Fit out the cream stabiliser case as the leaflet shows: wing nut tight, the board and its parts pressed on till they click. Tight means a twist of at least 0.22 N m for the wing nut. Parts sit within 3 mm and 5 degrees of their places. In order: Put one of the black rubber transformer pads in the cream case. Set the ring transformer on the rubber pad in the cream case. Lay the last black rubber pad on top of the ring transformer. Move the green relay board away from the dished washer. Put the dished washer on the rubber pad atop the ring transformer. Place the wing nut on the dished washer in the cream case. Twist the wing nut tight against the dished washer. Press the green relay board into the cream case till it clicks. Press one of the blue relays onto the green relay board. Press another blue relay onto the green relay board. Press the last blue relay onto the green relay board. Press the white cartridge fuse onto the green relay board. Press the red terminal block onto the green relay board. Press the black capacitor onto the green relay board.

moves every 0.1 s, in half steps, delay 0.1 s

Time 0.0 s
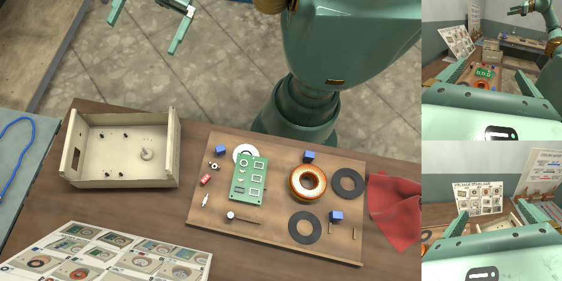C566 R465605352457532416411470534110e471619461 L605637315401513509510506599110e681684354

hold
L514494505500496497500
L535484512500488497500
R501498501 L560472520500478494500
L584460527501470493500
L598452532500466494500e565488529
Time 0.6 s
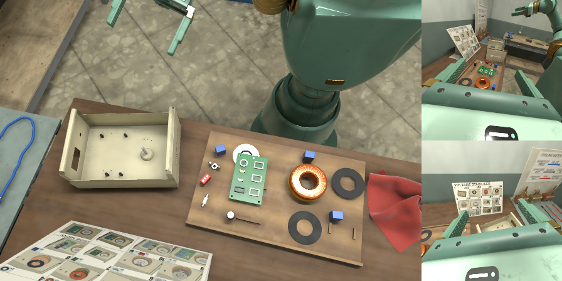C566 R465605352457532416411470534110e471619461 L614633318401516498499506600110e686684356

L604450534500464497500e563488535
L602450533499464501500e559488537
L599450533499464504500e554488538
L585458528497470506500e543490533
L565468521497478506500e530494524
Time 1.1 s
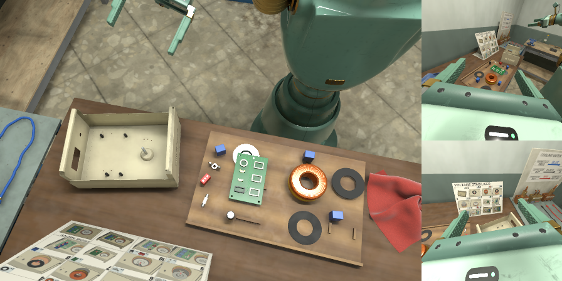C566 R465604352457532416411470534110e471619461 L640620326407516466466507594110e702681365

L539480511499488504500
L516490503
hold
L500500500500500500500
hold
R500500500
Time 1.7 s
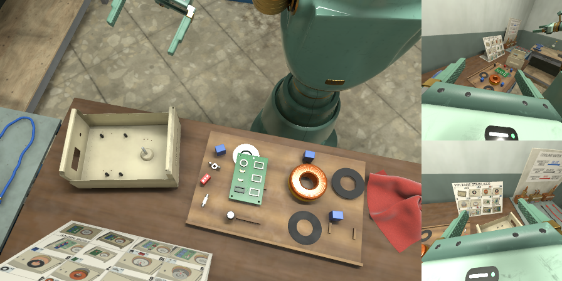C566 R465605352457532416411470534110e471619461 L647617328410513459459507591110e707680368

R503506494500498497500
R503514484501496493500
R506522473502494489500e480514471
R509532460503490484500e472522459
R516542450503488481500e469528448
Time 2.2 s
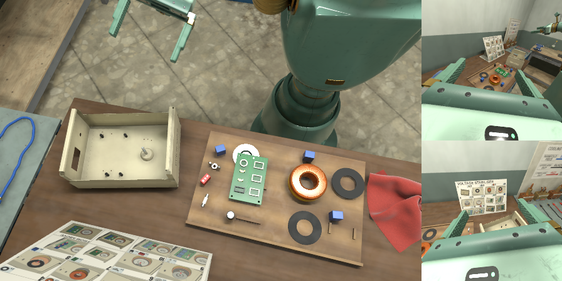C566 R466608348462535415408475530110e469620458 L647617328410513459459507591110e707680368

R525552439506484478500e467530435
R537558429509482475500e465534422
R552566418511478475500e467536408
R568572413514476475500e472536397
R586578411517474475500e479536386
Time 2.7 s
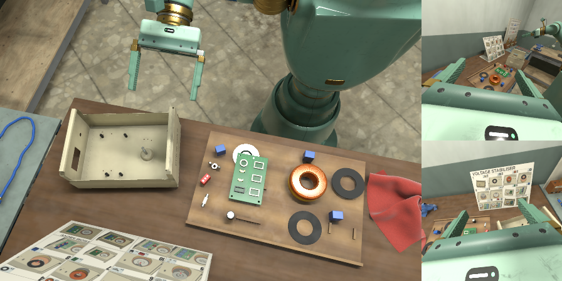C566 R475623329485548413401493513110e461628440 L647617328410513459459507591110e707680368

R606580410519472476500e490534377
R624582413522470479500e500532365
R642582421523468483500e513528366
R655580433524466489500e527522366
R666580445525466493500e541516365 L500498503
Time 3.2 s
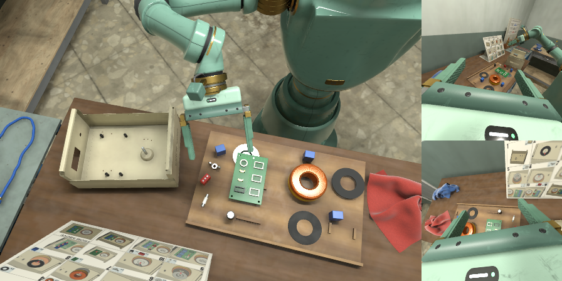C566 R506645307517564425401511488110e459637407 L647617328410513458459507591110e707680368

R672578461525466499500e556510367
R674574477524466503500e569506373
R668570493523468507500e573500386
R660568507520468510500e583496397
R648564518518470513500e585494409
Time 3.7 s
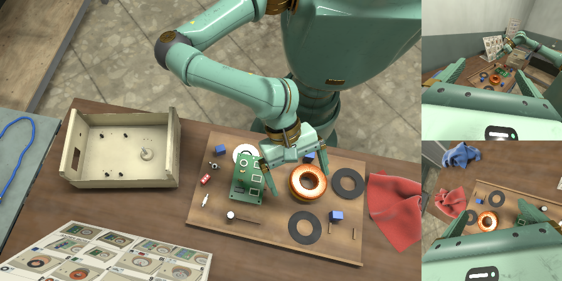C566 R546663299534578447408515464110e474639373 L647617328410513458459507591110e707680368

R636558526515472516500e587490422
R619556532512476519500e587490433
R604548534508478518500e585488445
R585546534507480517500e573488458
R570538530505484515500e565490467
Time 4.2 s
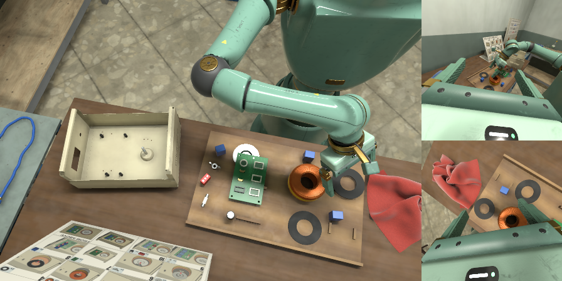C566 R582680306530589466418507444110e497637353 L647617328410513459459507591110e707680368

R554530527504486514500e554490476
R539522522502490510500e546492482
R528514517500492506500
R516508509500496503500
R504504504500498503500
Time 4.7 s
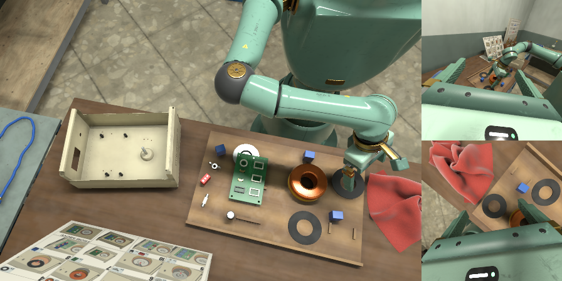C566 R594686311525593471423501436110e510635347 L647617328410513459459507591110e707680368

R501500501
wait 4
R499498501
hold
R499498501
hold
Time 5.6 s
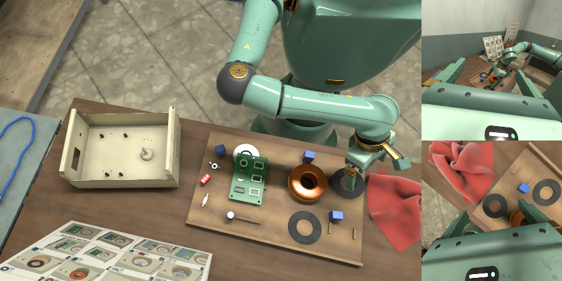C566 R594687312524593472424500435110e512634347 L647617328410513459459507591110e707680368

hold
R501526501499500499494
R503552500
R501562501
R500554500
R500532500
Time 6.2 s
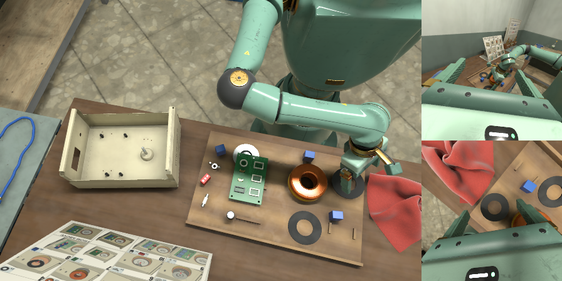C566 R595697312524593471424500435104e512640347 L647617328410513459459507591110e707680368

R499512501
hold
hold
R500520500
R500542500
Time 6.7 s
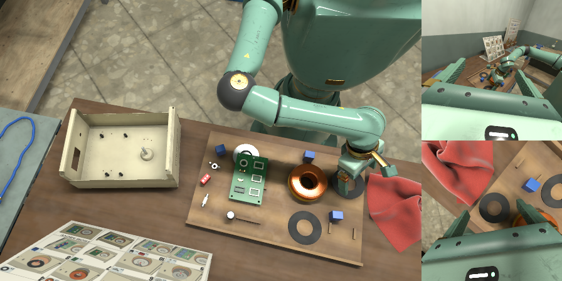C566 R594700311524593471424500435104e512642347 L647617328410513459459507591110e707680368

R500554500
R501552501
R501542501
R500528500500500500500
R499514501
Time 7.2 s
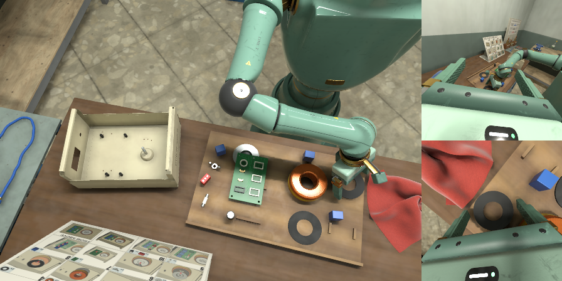C566 R595712311524593471424500435104e513650348 L647617328410513459459507591110e707680368

hold
hold
R500498500500500500494
hold
R500498500500500500494
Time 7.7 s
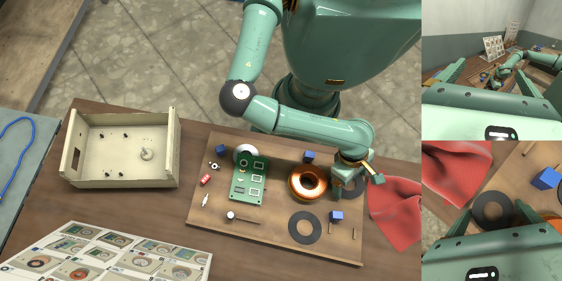C566 R594714311524593471424500435098e513651348 L647617328410513459459507591110e707680368

hold
R501500501500500500494
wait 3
R499500501500500500494
R499498501500500500514
R499496501500500500507
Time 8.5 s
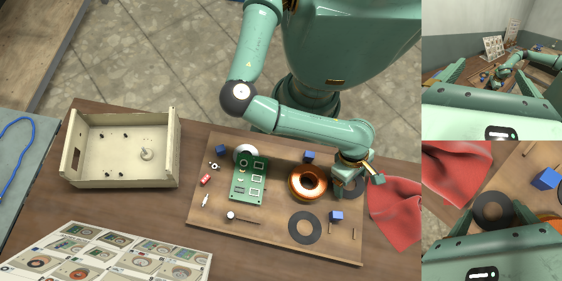C566 R595714311524593471424500435089e513651348 L647617328410513459459507591110e707680368

R500494500500496500500
R501494501500480500500
R501498501500466500500
R500502503500474500500
R499504501500488500494
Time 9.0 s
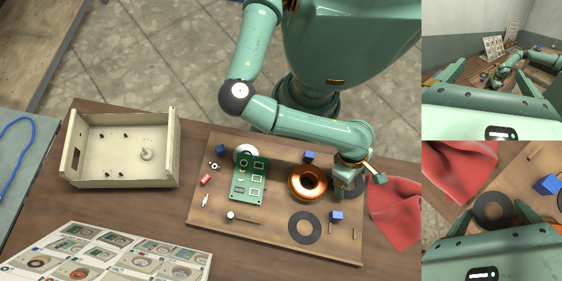C566 R595713312528593475433500426096e512650348 L647617328410513459459507591110e707680368

R500502503500498500500
R500500500500500500494
hold
R500500500500500500494
hold
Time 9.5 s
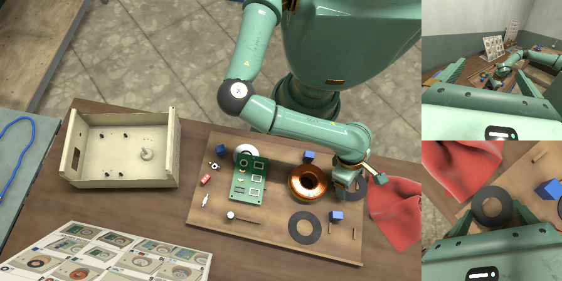C566 R595713312529593477436500423088e512650348 L647617328410513459459507591110e707680368

hold
R500472500
R496442502500502500500
R471422506500506500500
R441422511501510501500
R407434516501514501500
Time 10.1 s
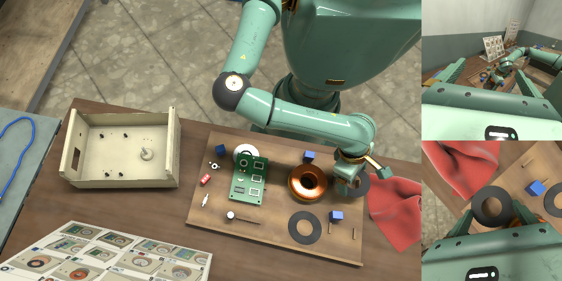C566 R591702312528593475434500425088e509645348 L648617328410513459459507591110e707680368

R386452521504518501500
R371464524504520501500
R367470522503522503500
R365472524503522503500
R364472523503522503500
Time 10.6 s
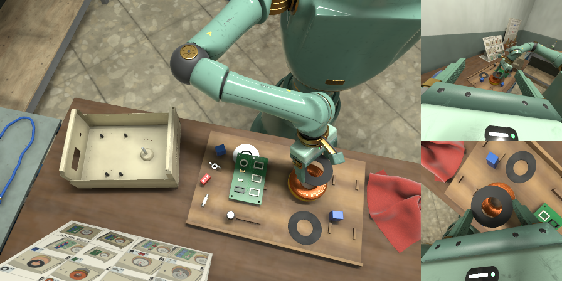C566 R560690317523593473423501437088e485637362 L647617328410513459459507591110e707680368

R364472523501522501500
R364474523501524501500
R364474525501524501500
R365472524500522503500
R362472524500522503500
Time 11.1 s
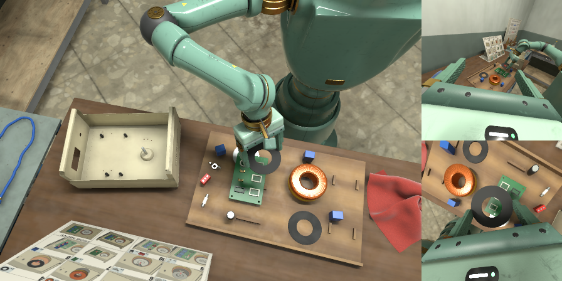C566 R526683323517594469411501453088e466635388 L647617328410513459459507591110e707680368

R364472523500524503500
R362474524501524501500
R364474523500522500500
R364478523499522501500
R361484523499524501500
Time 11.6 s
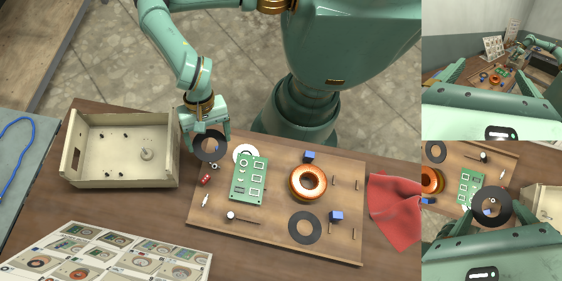C566 R491676329511594466404501471088e458635412 L647617328410513459459507591110e707680368

R360492524499524501500
R361502523499524501500
R369518522497522500500
R382538520497520500500
R407572516499516501500e501514520 Le499500499
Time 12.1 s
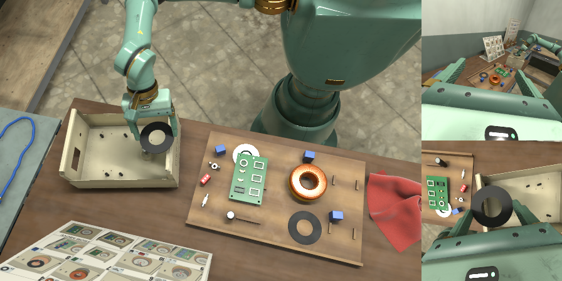C566 R457677335504593463400501491088e458637426 L647617328410513459459507591110e707680368

R430602512499512501500
R458622505499508501500
R476626505
R492606503499502501500
R497576503
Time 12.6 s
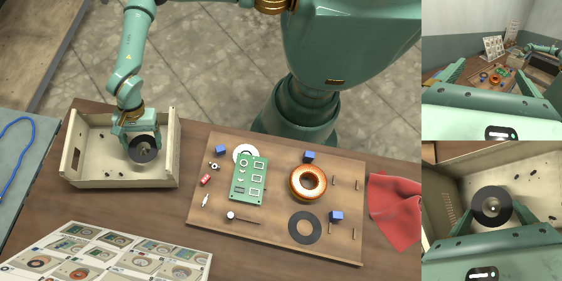C566 R444705337501593463400500498088e458639427 L647617328410513459459507591110e706680368

R500542503
hold
hold
hold
R497512503
R496524504
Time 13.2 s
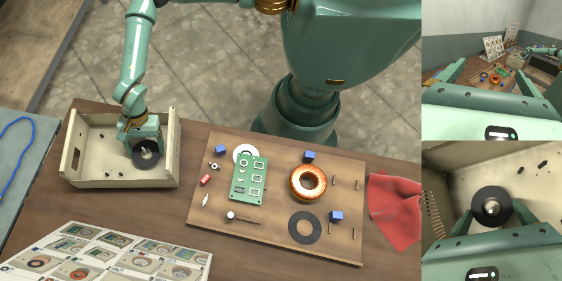C566 R444712337500593462400500499088e458640426 L647617328410513459459507591110e706680368

R496524504
R499516501501500501500
R500508503
hold
hold
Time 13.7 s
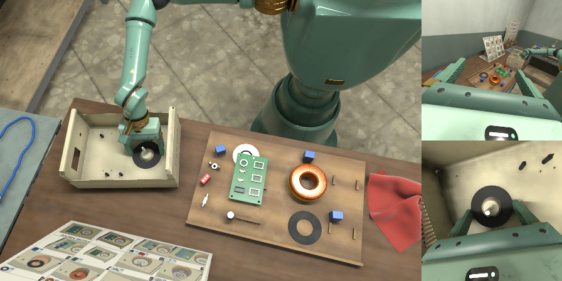C566 R443717338500593463400499498088e458640424 L647617328410513459459507591110e706680368

hold
R500502500500500500514
R500502500500500500513
hold
hold
R499486501
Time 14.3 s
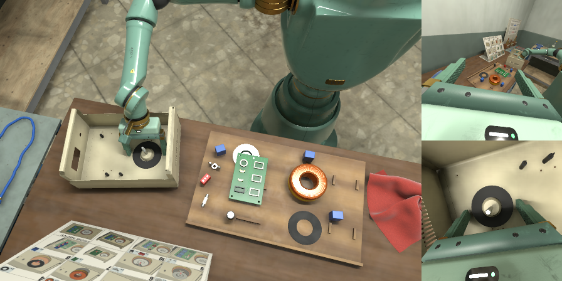C566 R443717338500593463400499499101e458640424 L647617328410513459459507591110e706680368

R499456501
R501420499
R508390497
R515374498500498500500
R524368495501496499500
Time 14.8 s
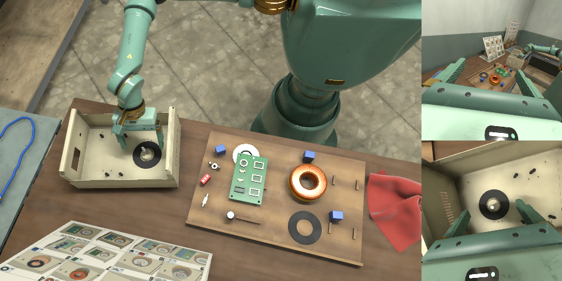C566 R444699338500593463400499499101e458639428 L647617328410513459459507591110e706680368

R541384491501492499500
R564408485501488499500
R591440480500484500500
R615468474499480499500
R630488472500478497500
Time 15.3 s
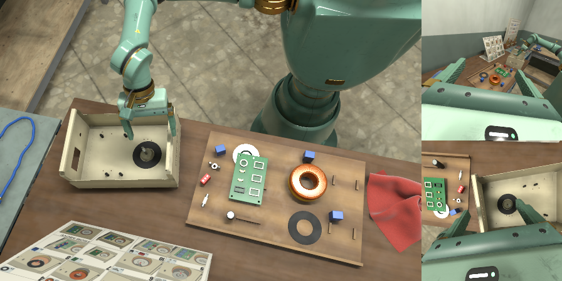C566 R460675334504593463401500489101e458637426 L647617328410513459459507591110e706680368

R637498470500478497500
R636506472500478497509
R633514472497478497500e504490442 Le499500499
R632522471496476496500
R632526471496478496500
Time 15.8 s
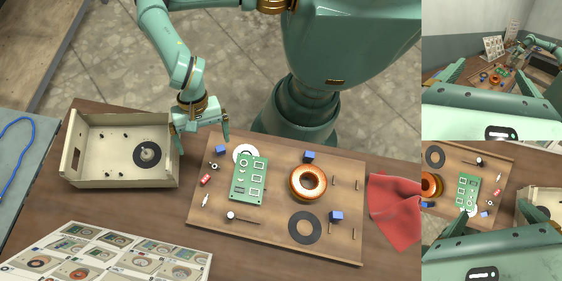C566 R494677326512592463405501470110e458636414 L647617328410513459459507591110e706680368

R632534473498478496500
R630536472497478497500
R630536472496478496500
R630536472496478496500e539504406
R632536473494478497500e550506403
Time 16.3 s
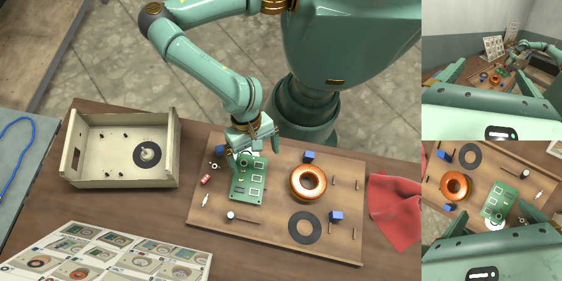C566 R528685319521591464412502452110e464635392 L647617328410513459459507591110e706680368

R630536472494480497500e557512404
R625534475493480496500e565518410
R613532476493482496500
R590528481494486497500
R558528490497490497500
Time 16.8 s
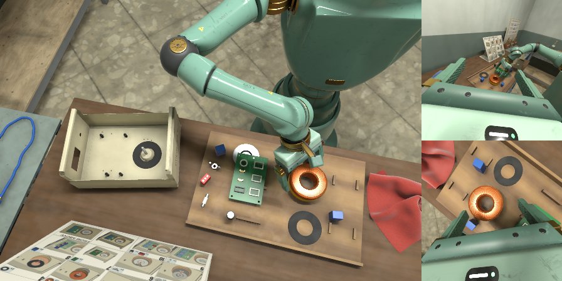C566 R559694312529589464422501438110e478638368 L647617328410513459459507591110e706680368

R527520494
R508510497
hold
hold
hold
R499522504
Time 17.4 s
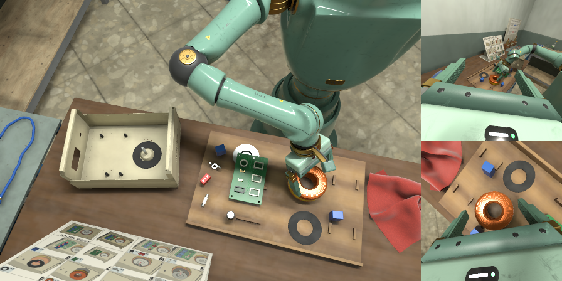C566 R564698311531588464424500436110e484641364 L647617328410513459459507591110e706680368

R499544504499500501500
R499556504
R501552501
R500540500
R500528500
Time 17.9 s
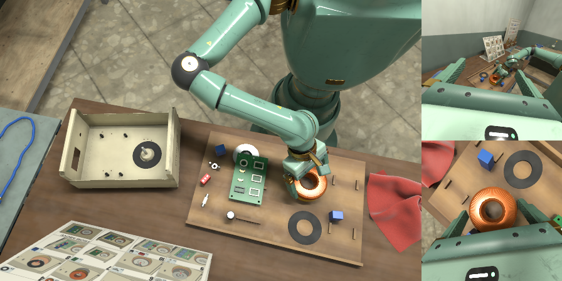C566 R564708311530588464424500435110e484647364 L647617328410513459459507591110e706680368

R499516501
hold
hold
R499498501500500500476
hold
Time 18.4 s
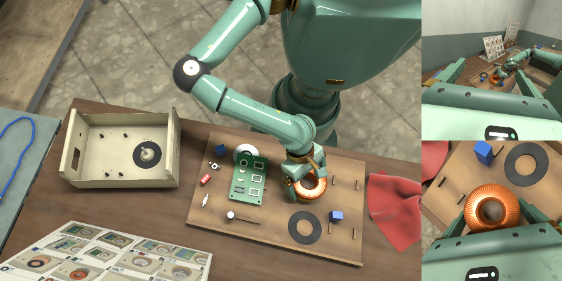C566 R564712311530588464424500435110e485649364 L647617328410513459459507591110e706680368

hold
hold
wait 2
R500472500
R496446502
R475424504499504499500
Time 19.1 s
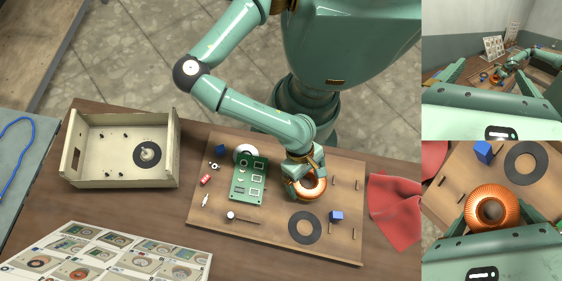C566 R564711311530589465424500436104e484649364 L647617328410513459459506591110e706680368

R444414514499508499500
R410418522497514500500e442456561
R388426523497518500500e436460580
R375434525500520500500e431466597
R372432525500522500500e441474601
